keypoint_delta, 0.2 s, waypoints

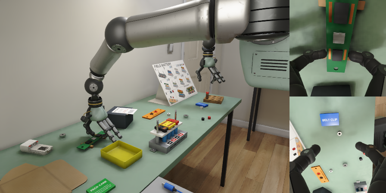R 382 250 1243, 1 100 1, 68 0 -73, 66, tips 0 -43 141, 23 103 129, 0 41 143, -23 103 129. L -213 417 821, 0 100 0, -91 0 42, 38, tips 0 29 129, 23 -103 129, 0 -26 130, -23 -102 130. Base. Camera 428, 0 27 96, 100 1 0

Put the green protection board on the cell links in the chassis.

R500500500497500503503500497t500501500i500500500m500500500r500500500 L500501500504499498496499502t500498500i500501500m500501500r500498499 B500500500
